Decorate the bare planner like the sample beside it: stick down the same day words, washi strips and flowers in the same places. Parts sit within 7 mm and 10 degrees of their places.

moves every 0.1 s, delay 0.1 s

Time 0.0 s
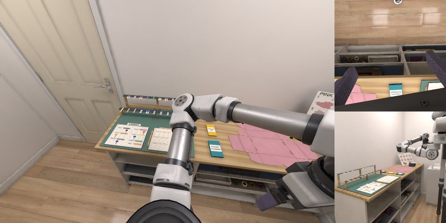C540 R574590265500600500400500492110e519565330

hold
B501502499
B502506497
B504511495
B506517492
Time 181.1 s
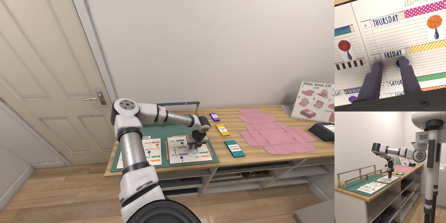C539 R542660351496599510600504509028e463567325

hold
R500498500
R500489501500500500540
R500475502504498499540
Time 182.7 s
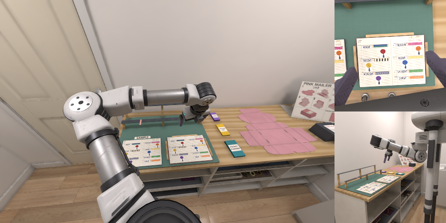C540 R533606355499593537596491525110e446551309

hold
R500500500
hold
hold
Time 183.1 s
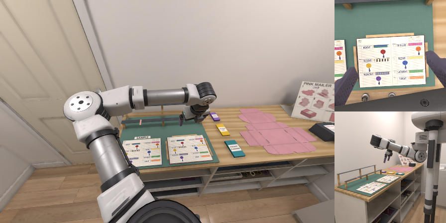C540 R533606355498593537596492525110e446551309

hold
hold
hold
hold
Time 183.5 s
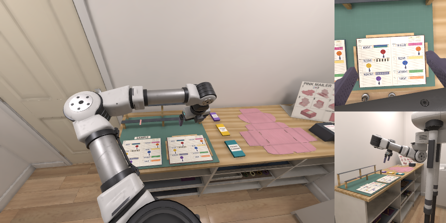C540 R533606355498593537596492525110e446551309

done
